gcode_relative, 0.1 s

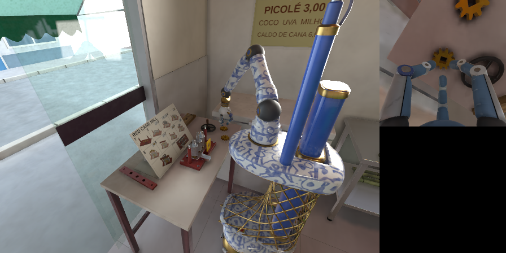R 365 -280 54, 0 -1 -100, 97 26 0, 33, tips 0 -24 146, 21 12 146, -21 12 147. Base. Camera 25 886 772, 41 -74 -53, -89 -46 -4

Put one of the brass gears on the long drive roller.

G91 G1 X0.0 Y-0.5 Z-3.3 A0.0 B0.0 C0.0 S54.8
M100 (thumb) 0.0 -5.5 0.0
M100 (index) 5.3 3.1 0.0
M100 (middle) -5.3 3.2 0.0
